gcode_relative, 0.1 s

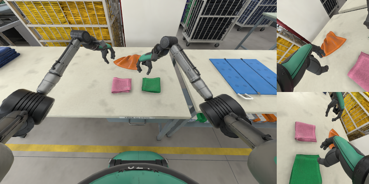R 597 -35 902, -1 1 -100, 52 85 1, 38, tips 15 20 124, 23 73 126, 6 74 125, -10 40 66, -21 39 60. L 690 191 927, 10 -4 -99, -90 42 -11, 37, tips 15 -20 124, 24 -73 125, 7 -73 125, -10 -40 66, -22 -39 60. Base. Head 0 45. Camera 137 0 1282, 61 0 -79, 0 -100 0

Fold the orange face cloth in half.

T1 G91 G1 X5.8 Y6.7 Z0.7 A0.1 B0.4 C-3.6 S38.0
T2 G91 G1 X0.8 Y1.4 Z-2.3 A0.4 B0.8 C-1.5 S37.3
